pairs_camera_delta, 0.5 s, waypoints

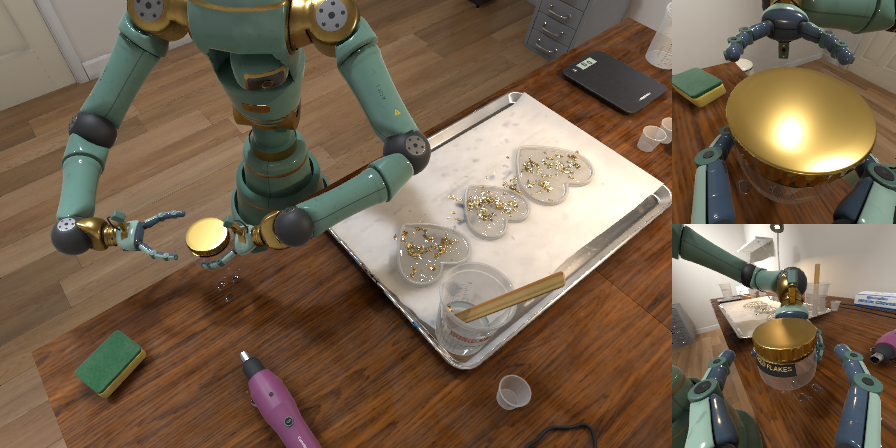R -278 19 836, 100 -1 9, 6 80 -59, 80, tips 0 -45 97, 0 45 97. L -226 44 863, -91 23 35, 3 -80 59, 70, tips 0 48 92, 0 -34 99. Camera 818, -1 -59 -80

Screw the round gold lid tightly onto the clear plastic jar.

R: position x=+12 y=+1 z=+2 rotation rx=-0.1 ry=-0.2 rz=+0.2 grip=+4 thumb thumb_x=+0 thumb_y=-4 thumb_z=+0 index index_x=+0 index_y=+4 index_z=+0 | L: position x=-1 y=-1 z=+0 rotation rx=+0.1 ry=+0.4 rz=+0.5 grip=-15 thumb thumb_x=+0 thumb_y=-57 thumb_z=-12 index index_x=+0 index_y=+52 index_z=-27
